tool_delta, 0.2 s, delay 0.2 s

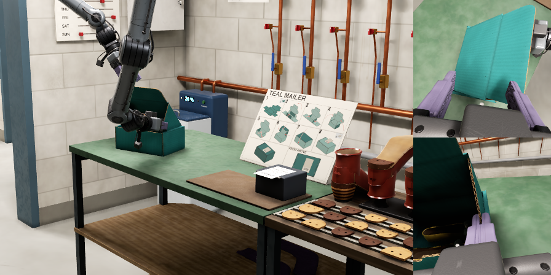R -165 485 2295, 49 26 83, 86 -1 -50, 2. L -305 320 2439, 52 81 -26, -46 0 -89, 79. Base. Camera 1405, 0 23 97, 100 -1 0

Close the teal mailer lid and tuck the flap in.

R500500500500500501498 L521498522496499504502
